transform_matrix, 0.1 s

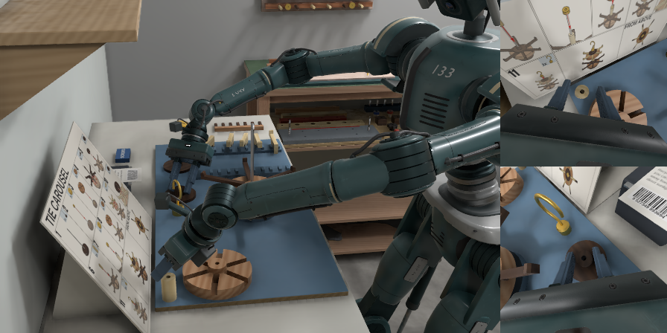R 611 -267 37, 39 57 -72, 83 -56 0, 34. L 686 132 87, 43 -41 -80, -70 -72 -1, 48. Base. Camera 759 1068 756, -22 -87 -44, -97 24 1
right matrix: 0.411 0.825 0.387 0.611 0.595 -0.565 0.572 -0.267 0.691 -0.005 -0.723 0.037; gripper: 0.034
left matrix: 0.573 -0.698 0.430 0.686 -0.563 -0.716 -0.412 0.132 0.596 -0.007 -0.803 0.087; gripper: 0.048
base: 0.000 0.000 0.000

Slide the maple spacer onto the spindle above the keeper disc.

right matrix: 0.412 0.825 0.388 0.611 0.595 -0.565 0.571 -0.267 0.690 -0.005 -0.724 0.037; gripper: 0.000
